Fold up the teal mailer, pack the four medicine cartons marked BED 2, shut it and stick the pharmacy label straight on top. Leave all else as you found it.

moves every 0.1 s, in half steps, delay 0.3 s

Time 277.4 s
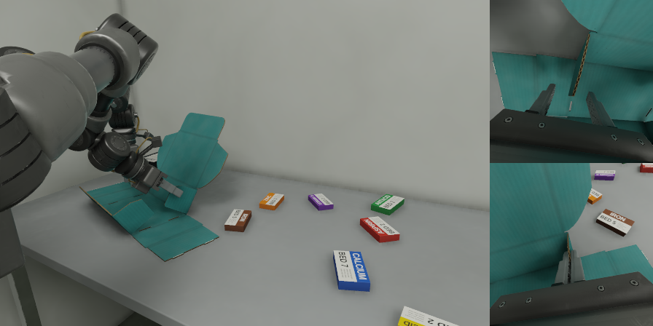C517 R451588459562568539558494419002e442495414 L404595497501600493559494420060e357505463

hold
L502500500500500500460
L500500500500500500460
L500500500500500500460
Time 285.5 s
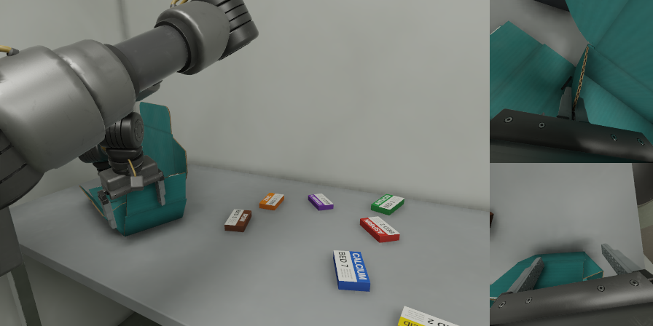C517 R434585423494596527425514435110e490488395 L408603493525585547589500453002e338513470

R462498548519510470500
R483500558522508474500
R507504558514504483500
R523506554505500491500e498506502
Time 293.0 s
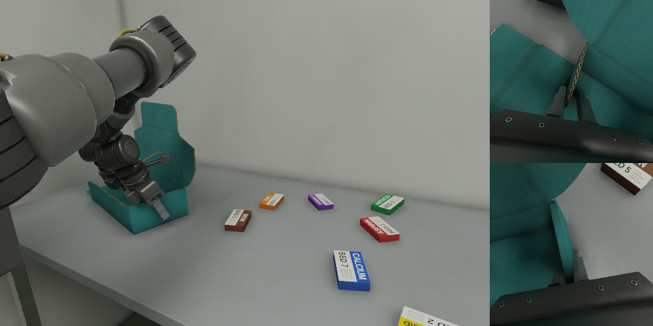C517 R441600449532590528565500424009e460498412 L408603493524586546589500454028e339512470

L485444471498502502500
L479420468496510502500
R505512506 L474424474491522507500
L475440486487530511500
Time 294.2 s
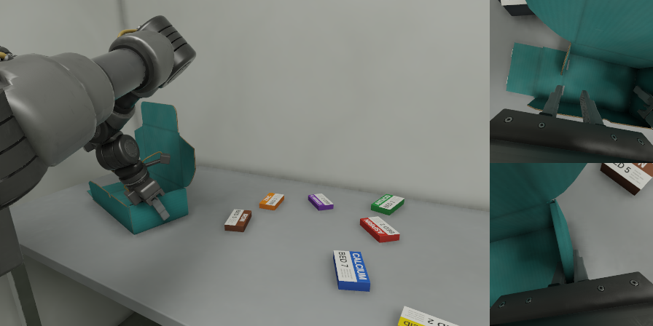C517 R441600449532590528565500424009e460498412 L398576484526594521564500423035e322492468

hold
L500504502
L500506504
hold
hold
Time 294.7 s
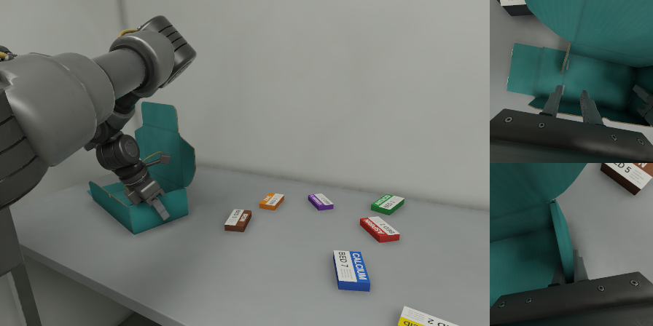C517 R441600449532591528565500424009e460498412 L398576484525594521564500423035e322491468

hold
R505506508505500493500 L461502490492496505465
R507500511505496493500 L421504475487490507500
R512500517505486493500 L403502469485488507500
R514502519504480496500 L403502467483488508500
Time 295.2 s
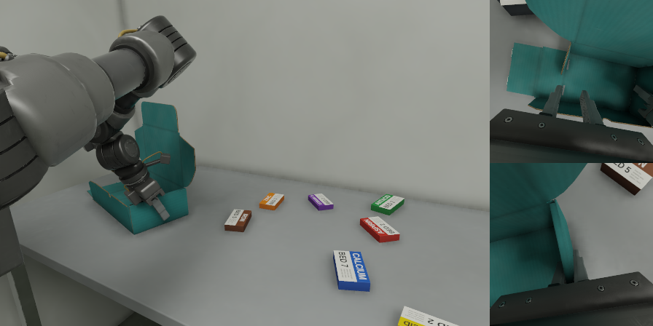C517 R441600449532591528565500424009e460498412 L398576484525594521564500424035e322492468

R515510515502484496500 L407502466483488510500
R511516509502490498500 L413502470483490510500e433494488
L446502481488494505500
R506514503 L479502494
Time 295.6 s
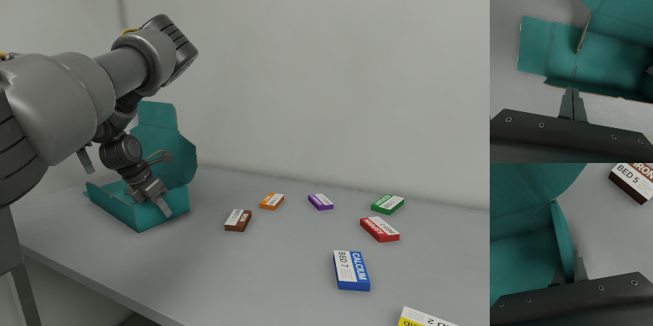C517 R442599452531589532571500430009e462497411 L379577478519597512570495429000e308491468

hold
L502502502500500502500
L504504504
L507528509
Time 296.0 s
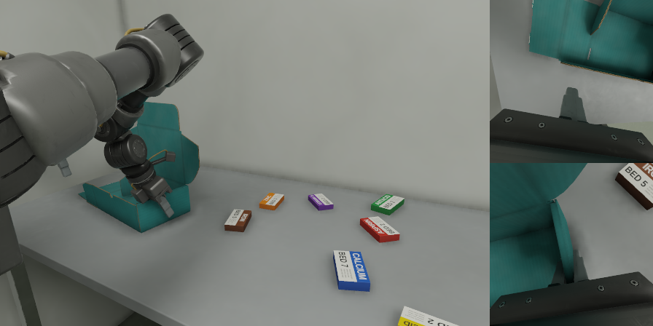C517 R443600453528590532574500433009e464497411 L366577474515599506574492433000e298491466

L514554517
L518566520500498502500
L522560524
L531538535
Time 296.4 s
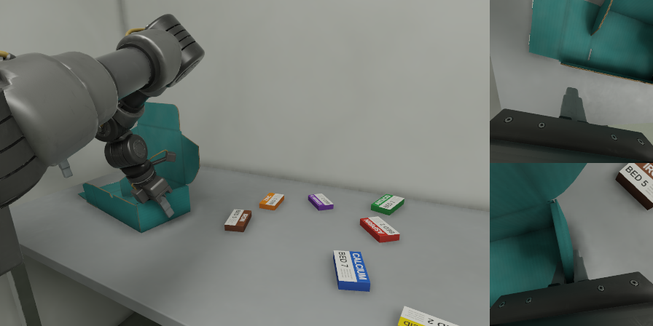C517 R443600453528590532574501433009e464497411 L367579474515599506574493433000e299492467

L542516546
L552504543
L559500533
L566500514e564496500
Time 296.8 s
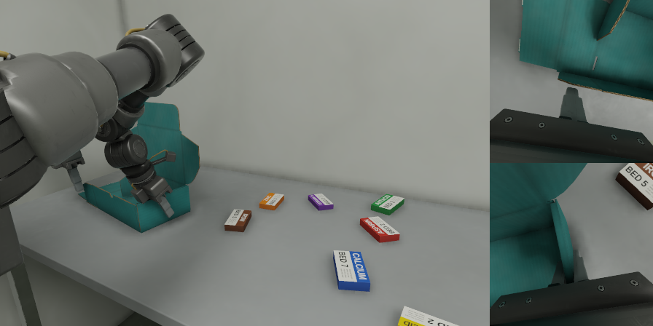C517 R443600453528591532574501433009e464497411 L372591480514599506575494434000e306500470

L568500496
L562500472
L550502457
L532502449
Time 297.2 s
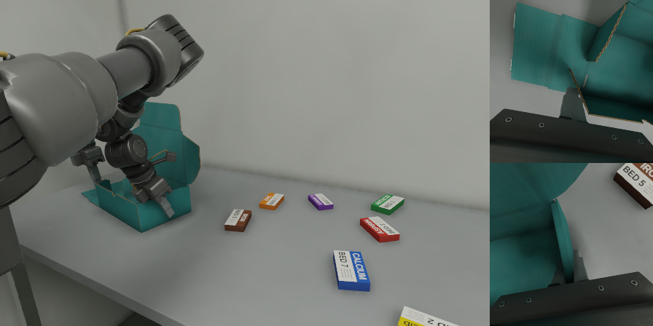C517 R443600453529591531573500432009e464497411 L384591486513599506575494434000e319501471

L515502448
L502502458
L497498472
L497478490
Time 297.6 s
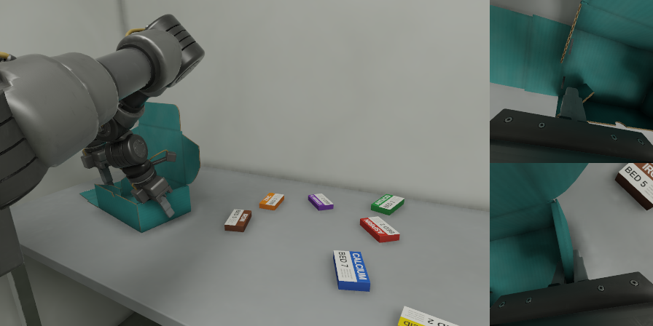C517 R443600453528591532574500433009e464497411 L394591478514599506575494434000e328501470

L502456502
L503446508
L503448508
L503470506
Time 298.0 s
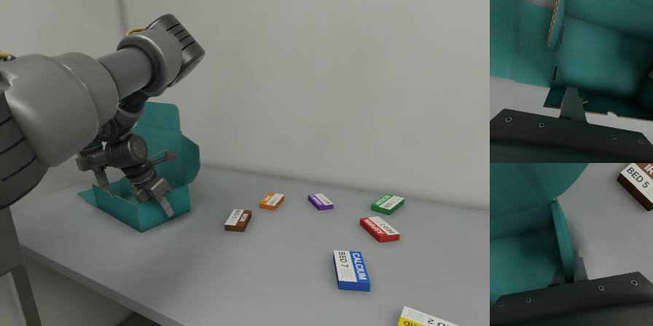C517 R443600453528591532575501434009e465497411 L394590472514599506575494434000e328499470

hold
hold
L502502502
Le502492498
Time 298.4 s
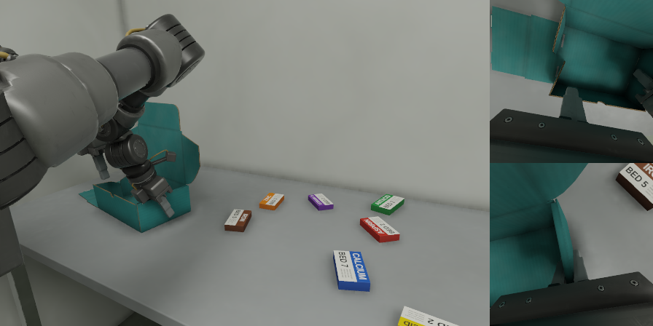C517 R443600453528591532574501433009e464497411 L394579473514599506575494434000e327493469

hold
hold
R506512501508500495500 L473492533492472499540
R506512501510500499500 L442482566484444495540
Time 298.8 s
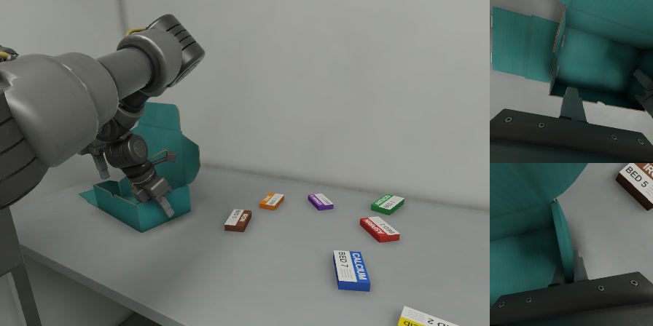C517 R443600453528591532574500433009e465497411 L395580473514599506575494434000e327493468

R506512503512500499500 L429478581479432494540
R506512503512498499500 L429480579478432496540
R506514503512500501500 L432486574478432498540
R506514501512500503500 L434492570478432498540e460502498
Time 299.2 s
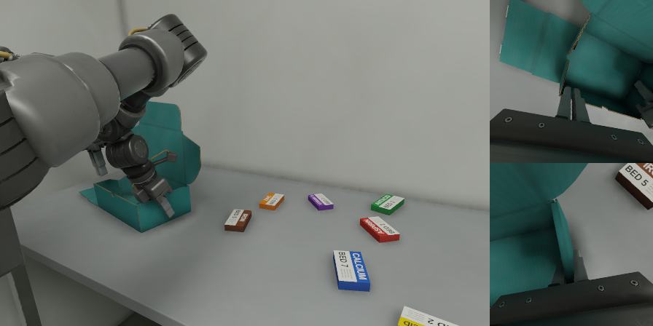C517 R443600453527591533574503433009e466497410 L389577480514599503586489450012e320493469

R506512501512500501500 L433504560478434500540e470498497
R504512504512500501500 L432512552478436502540e478508500
R504512504512500499500 L436522542476438504500
R504512504512500501500 L437530538474436504500e484524503
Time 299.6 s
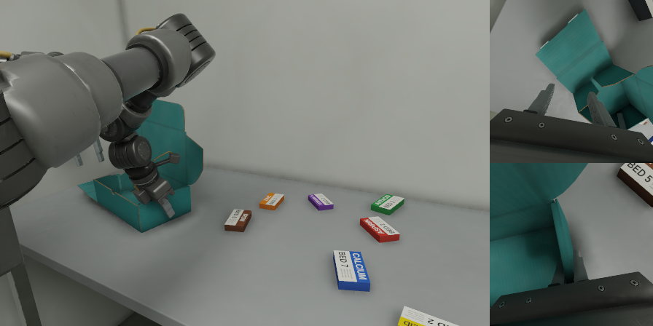C517 R443600452522590537574509433009e470497409 L373574495518598494598482502070e309495469

R504514504512500501500 L437532538474438502500e490518503
R504512504512502501500 L443532535476442502500
R504512504 L469542517484464503500
L500556498494488503500
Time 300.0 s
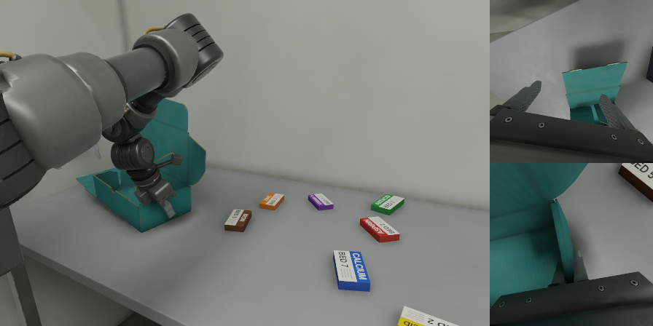C517 R444600452518589541573515434009e474498407 L359578505521597486586489550110e304498469

L515560491
R504512504 L517562488
L515562489
L517554486
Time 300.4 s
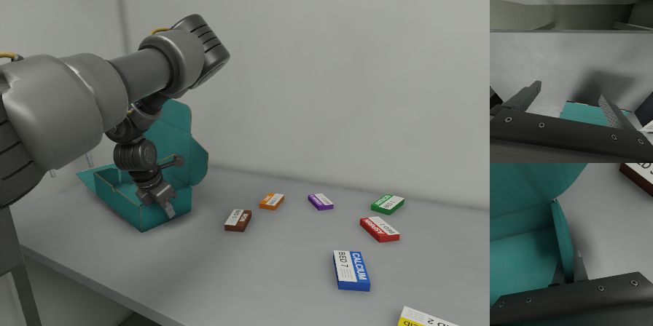C517 R444600452516589543573519434009e477498406 L351587509524595480568498573110e303505470

R502512504503500490500 L526520480
R503512506499500486500 L533484471
R503512506499500484500 L539462464502500500500
R501512506501500486500 L548458457502502500500
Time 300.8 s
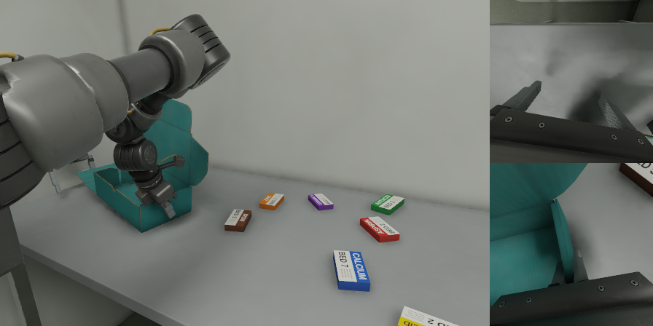C517 R444600452516589543573519434009e477498406 L355600506524595480569498573110e304512471

R501512506501500488500 L552458457506502499500
R501514506499500488500 L552462455512500497500
R501512506499500486500 L552468453520496494500
R501512506499500486500 L554476455525494492500
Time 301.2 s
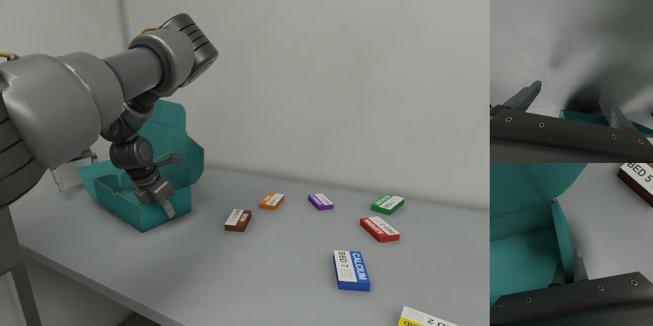C517 R444600452522590537574509433009e471498408 L362594499525595482568496574110e302510471

L558488455531494487500
R504512504505502491500 L560498456534492481500
L558502459532492477500
L553504465526494476500
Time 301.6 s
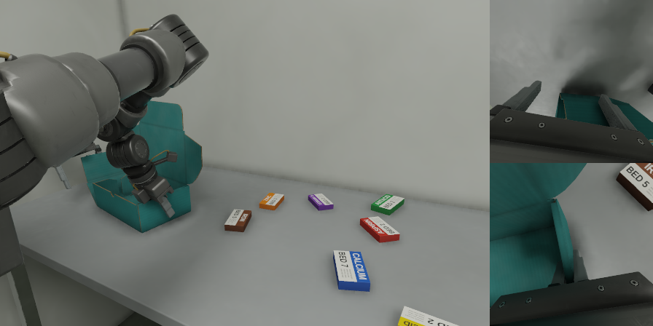C517 R443600453527591532575501434009e466497410 L374586489529596496565484574110e298507470

L553506483518496482500
L554510501509498489500
L553518503500502498500
L542528498495506507500
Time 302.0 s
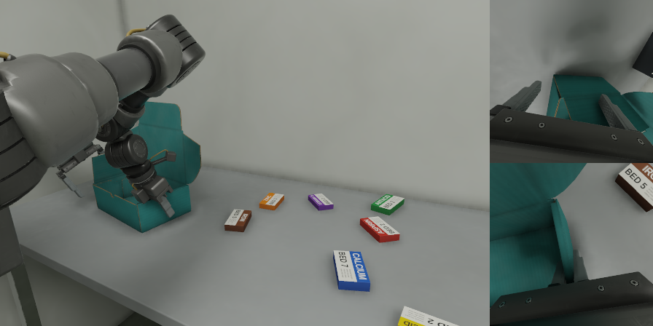C517 R443600453529590532574500433009e465498411 L386586480542588520555457571110e297512470

L526536496497512508500e541506506
R499512506 L508542497501520510500
L490536503511536513500
L477526508522552516500
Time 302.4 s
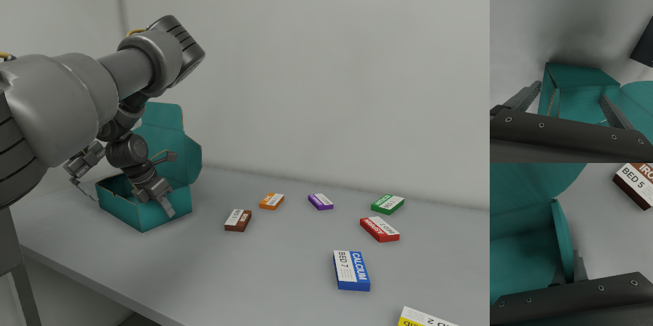C517 R444600452529591531573500432009e465498411 L396589480545586523553453570109e305515472

L471522513524558518500
L471518517524560520500
L478514522524560522500
L484508528526560522500e506476499
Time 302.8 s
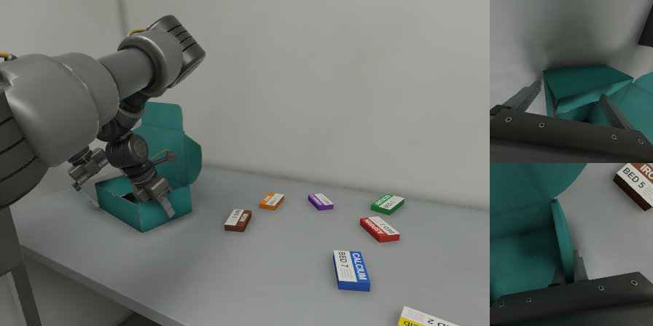C517 R444600452529591531574500433009e465498411 L395594480545587522571451550110e306516472

L487506531526558524500e516472501
L491504533524558524500
L499500534524558524500
L507500535526558524500
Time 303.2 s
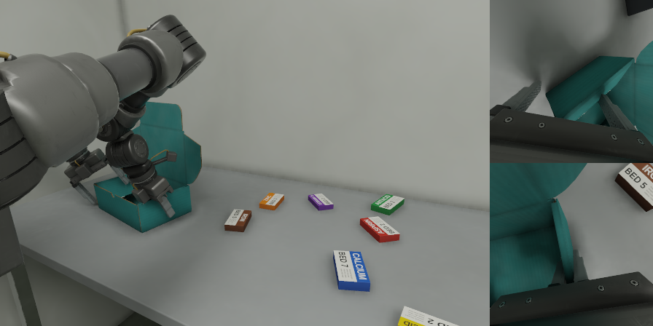C517 R443600453528591531574500433009e465498411 L392595483543588520588454511110e303514471

L514498539528558524500
L518500541528554522500
L524514538530532519500
L525524534532512515500
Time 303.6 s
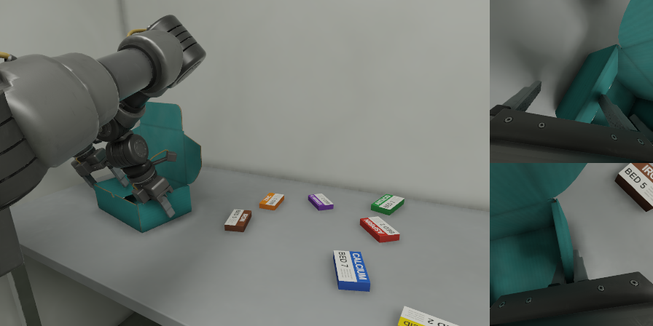C517 R443600453529591531574500433009e465498411 L392594490538590520587473458110e308509472

L518520520521502510500
hold
hold
hold
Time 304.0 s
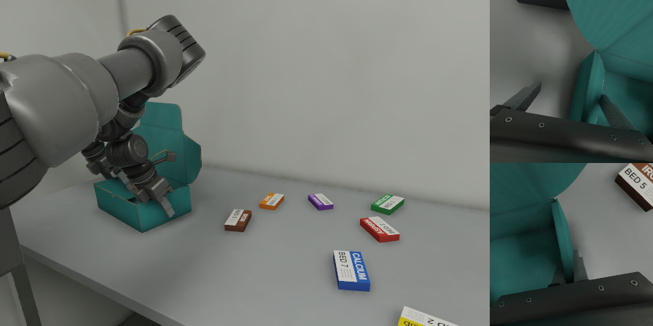C517 R443600453529591531574500433009e465498411 L397596496532590530574496433110e318508472

hold
L506504499500500500460
L510502497502500500460
L512502495502500502460
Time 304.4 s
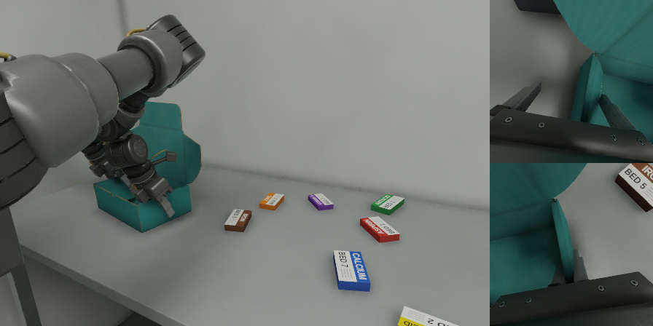C517 R443600453529590532575500433009e465498411 L397596497530589533575499433110e321508472

L512502495
L512502497500498500460
L510502497500498500460
L506500499500500500460
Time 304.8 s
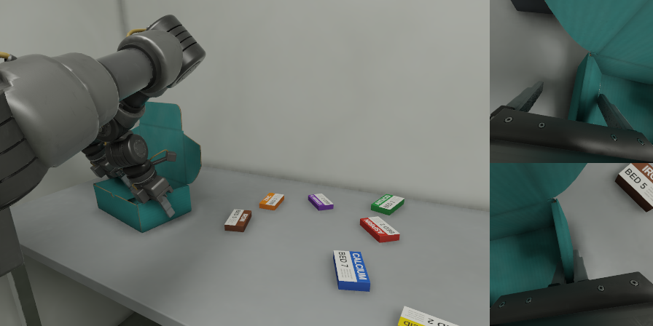C517 R443600453529590532575500433009e465498411 L399596496530589534574500433096e322508472

L502496502500500500460
L498496504500500500462
L495496509
hold
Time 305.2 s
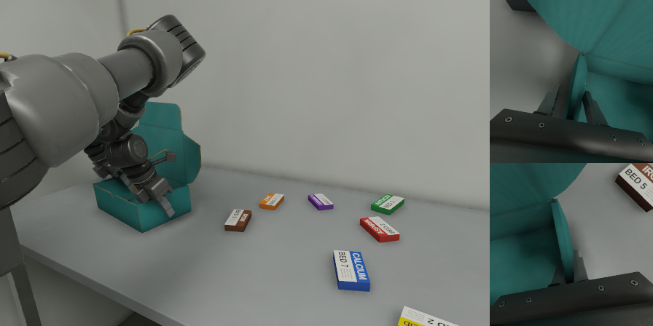C517 R443600453529590532575500434009e465497411 L401596495530589534575500433038e325508472

hold
hold
hold
L502512498500500500497
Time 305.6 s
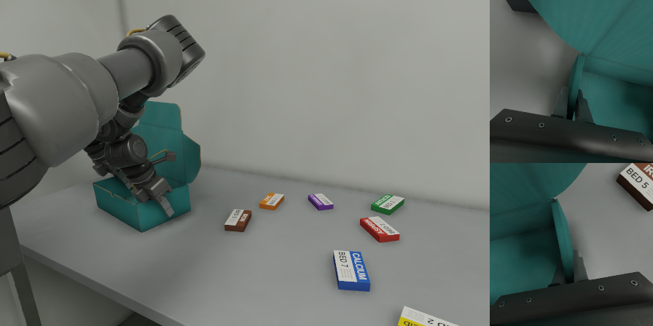C517 R443600453528590532575500433009e465498411 L401595496531589533575499434009e324508472

L502526498e508510501
L502534498
L502544498500500500507
L502552498
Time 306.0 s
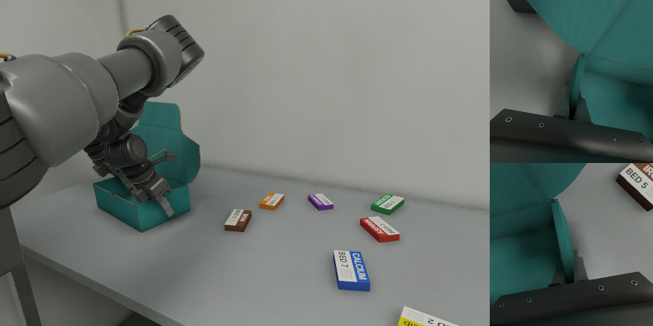C517 R443600453529590532574500433009e464498411 L401596496530589534575500434009e324508472

L502550500498498500507
L502542500
hold
hold
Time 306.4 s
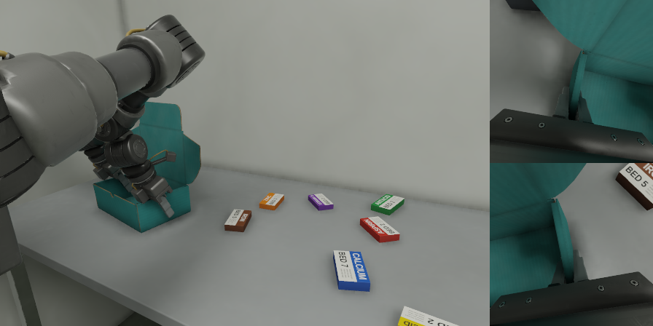C517 R443600453528591532574500433009e465498411 L401599495530589534575500433010e325509472

hold
L504532502504500498509
L504534502
hold
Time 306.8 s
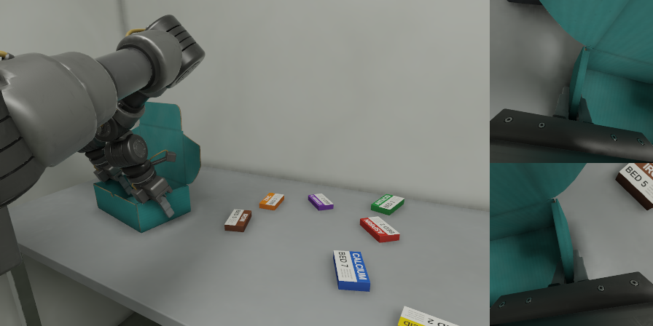C517 R443600453528591532574500433009e465498411 L401600495529590533575500434010e326510472

hold
L506520503
L506510503
L506508503
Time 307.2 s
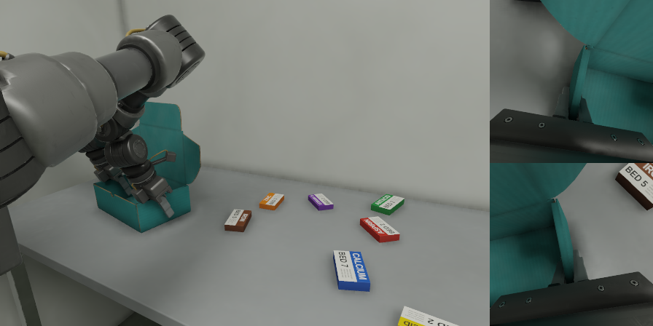C517 R443600453528591532574500433009e465498411 L401600495528591532575500433010e327510472

hold
hold
hold
R509514507506500495540 L506508503504500496540
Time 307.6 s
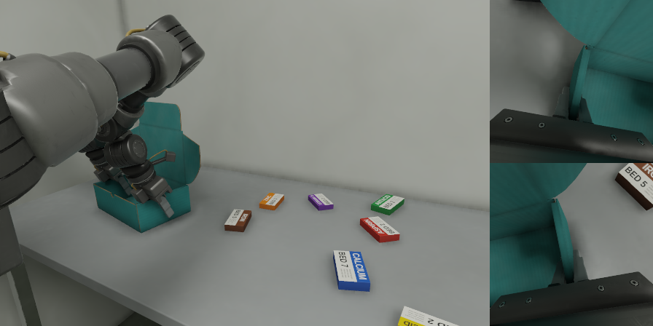C517 R443600453529590532574500433009e464498411 L401600495528591532575500433010e326510472

R509512509506500495540 L504508504504500496540
R511512509505500493540 L504506504506500495540
R511510509505500493540 L502504504506500495540
R511510511505498493530 L502504502504500496527
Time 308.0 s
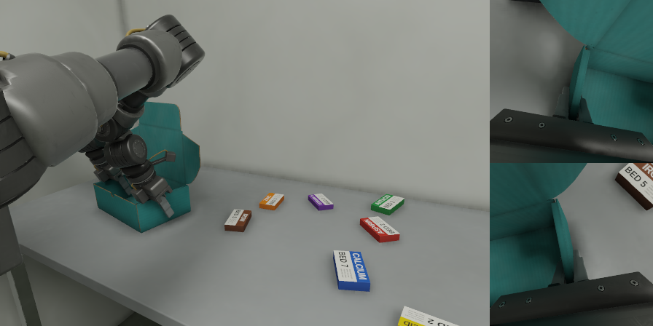C517 R443600453528591532574500433009e465498411 L401600495528590532575500433011e326510472

R511512511 L500498500502498498500
R509512509 L493466493498498500500
R509510509 L485430487496500504500
R509510507 L478412482493500509500
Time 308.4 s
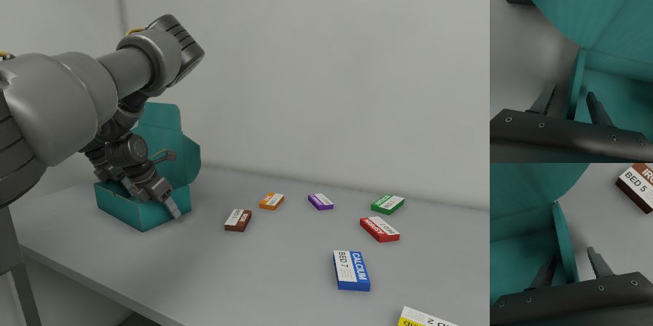C517 R444599454529590533575500434060e464497411 L401599495529590533575500433060e326509472

R509510507 L476412474487500511500e489428485
R509508507 L476416456481500516500e500424480
R509502507502500498500 L476420436478498520500e512426477
R500466496500500502500e499466490 L482426417476498522500e524434476
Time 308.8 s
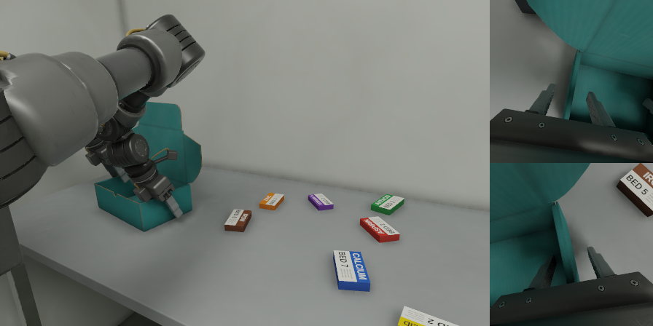C517 R444599455530590533575500434060e465497411 L397584491526592529575500434060e323500471

R486424483496500504500 L490436411476498522500e532436471
R481398470491500507500 L492460438483498516500e524454478
R490400461487498509500 L495484472493500507500
R534424459492488503500
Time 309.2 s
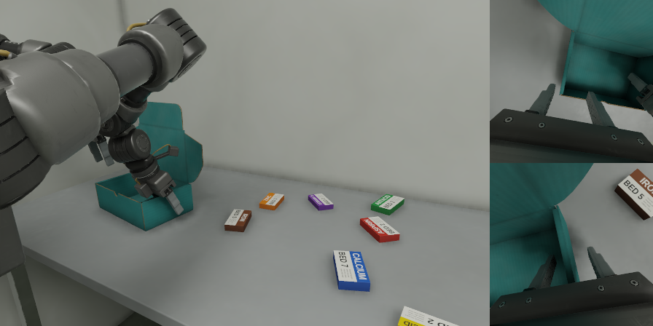C517 R445595454528590532575500434060e465495410 L393568477512598514575500434060e324485466

R583450458497478494500
R614464455503472488500
R622470455507470485500e595474419
R620472455509470483500
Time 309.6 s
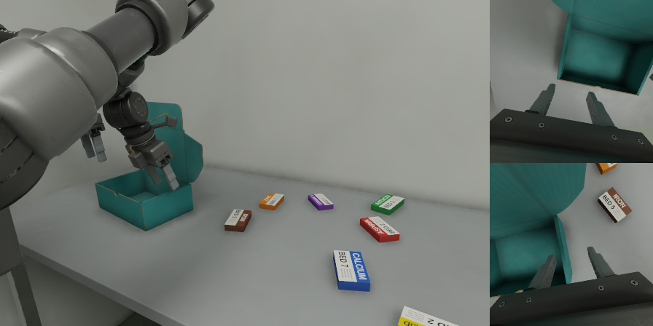C517 R445577447524593528577499437060e471479401 L392564471508599510575500434060e328479463

R617472457507470483500
R617474459507470485500e614524383
R619474461509468487500e616544365
R621474459509468487500
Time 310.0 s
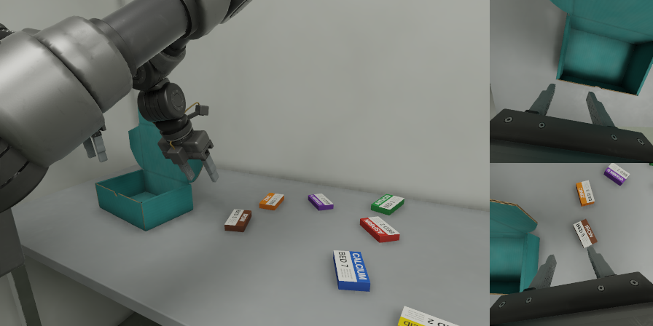C517 R474569437527588539590491458060e493473383 L392564471508599509575500434060e328479463

R621472457509468487500
R617472459509468489500
R607476462509472489500e551578355
R566486476505482493500
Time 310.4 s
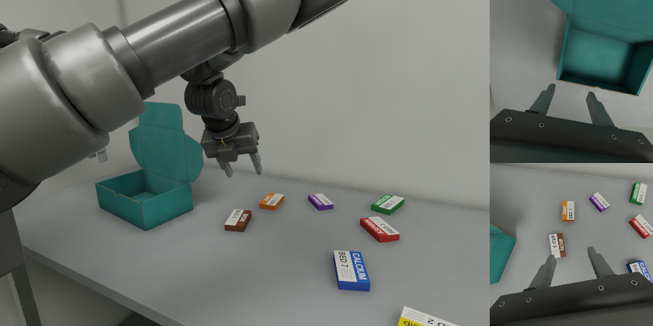C517 R500563428524583550596484479060e516480355 L392565471508599509575500434060e328479463

R523496492
hold
R494500503500500498500
R498500500
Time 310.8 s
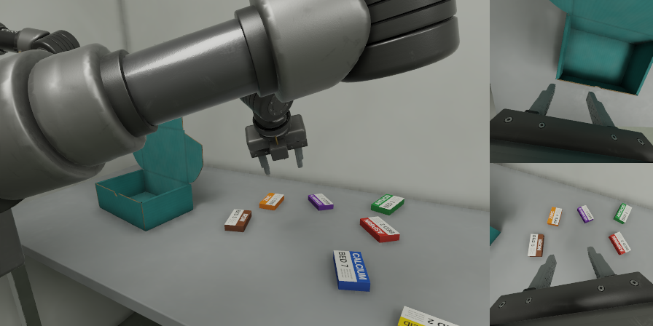C517 R518559421519579558598480494060e528494326 L393564471507599509575501434060e328479463

hold
hold
R498500498 L500500500
L500498498
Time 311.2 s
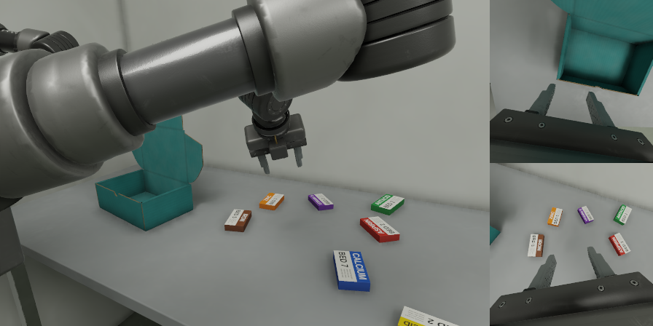C517 R518559422520579558598479495060e528494326 L392565471508599509575500434060e328479463

hold
hold
hold
R500500500
